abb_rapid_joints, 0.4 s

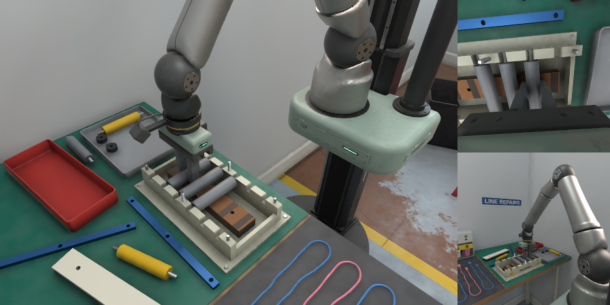R joints 18 28 13 116 -10 37 1, 491 -56 43, 0 0 -100, 2 -100 0, 23. Torso joints 461. Base. Camera 786 392 539, -52 -57 -64, -73 68 -1
MoveAbsJ [17.6,27.9,12.8,115.7,-10.0,37.4,0.8], vmax, fine, tool0;
g_MoveTo 22.8;
Set_torso [461.3];
Set_base [0.0,0.0,0.0];

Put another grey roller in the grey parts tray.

MoveAbsJ [17.9,26.6,13.1,115.5,-9.5,38.9,0.4], vmax, fine, tool0;
g_MoveTo 0.0;
Set_base [0.0,0.2,0.0];
